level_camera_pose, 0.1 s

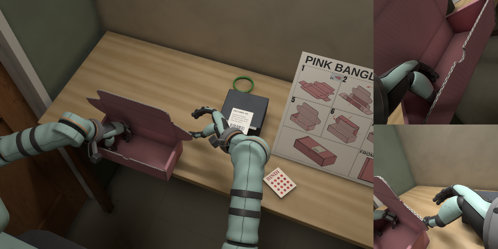R -21 842 561, -83 51 23, 22 -9 97, 43, tips 13 12 104, 17 67 105, 3 68 105. L -239 949 569, 1 100 1, -71 1 -70, 30, tips 13 -21 103, 17 -63 105, 4 -62 105. Base. Camera 1743, -4 83 55, 100 5 0
R495711390417551523522491597043t500500500i500500500m500500500 L440737392501600501429501430030t500500500i500500500m500500500 B500500500

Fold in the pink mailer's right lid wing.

R492711386417551523522491597044t500499500i500501500m500501500 L440739392500600500429500429034t499504501i500501500m500499500
